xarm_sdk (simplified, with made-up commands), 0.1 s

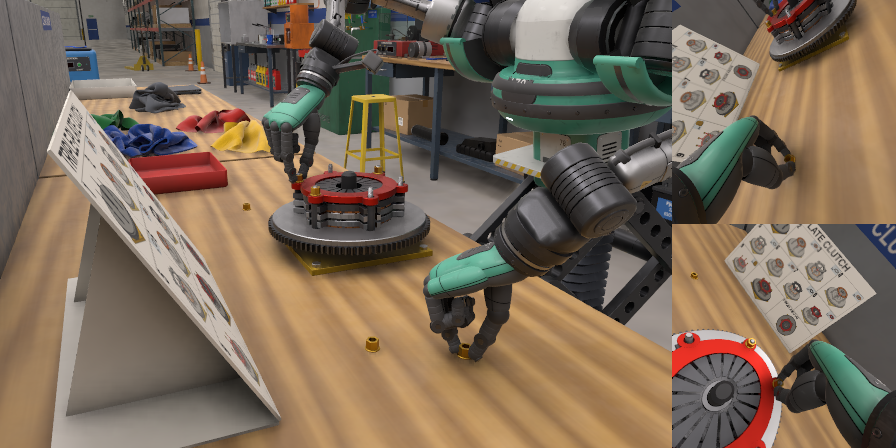R 520 -44 119, -1 -1 -100, 91 42 -1, 1, tips 14 35 124, 16 58 126, 6 44 63, -10 41 57, -22 41 52. L 468 364 15, 0 -1 -100, -52 86 -1, 1, tips 16 -35 124, 17 -58 125, 7 -45 63, -10 -43 56, -22 -42 51. Base. Camera 797 820 342, -35 -88 -32, -93 37 -1
right.set_servo_cartesian([519.8, -43.9, 118.9, -179.4, 0.1, 114.7])
right.set_gripper_position(8)
right.move_thumb(14.0, 35.2, 124.0)
right.move_index(16.5, 57.7, 126.2)
right.move_middle(6.4, 44.5, 63.5)
right.move_ring(-9.8, 41.5, 56.6)
right.move_little(-21.8, 41.1, 51.7)
left.set_servo_cartesian([468.1, 363.9, 14.6, -179.7, -0.3, -148.9])
left.set_gripper_position(10)
left.move_thumb(16.4, -35.1, 124.0)
left.move_index(16.7, -57.8, 125.1)
left.move_middle(6.6, -44.7, 62.7)
left.move_ring(-10.4, -42.8, 56.2)
left.move_little(-22.0, -41.6, 51.2)
base.move(0.0, 0.0, 0.0)

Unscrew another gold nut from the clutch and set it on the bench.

right.set_servo_cartesian([519.5, -42.8, 120.1, -179.9, -0.4, 133.1])
right.set_gripper_position(0)
right.move_thumb(17.1, 48.2, 120.0)
right.move_index(18.8, 40.6, 119.9)
right.move_middle(6.3, 44.4, 63.4)
right.move_ring(-10.3, 42.3, 55.9)
right.move_little(-21.3, 40.7, 52.2)
left.set_servo_cartesian([467.7, 364.5, 14.1, -179.6, -0.3, -148.8])
left.set_gripper_position(0)
left.move_thumb(17.7, -48.9, 119.3)
left.move_index(18.5, -44.4, 120.1)
left.move_middle(6.6, -44.8, 63.5)
left.move_ring(-10.6, -43.0, 56.1)
left.move_little(-21.6, -41.7, 51.2)
base.move(0.0, -0.1, 0.0)
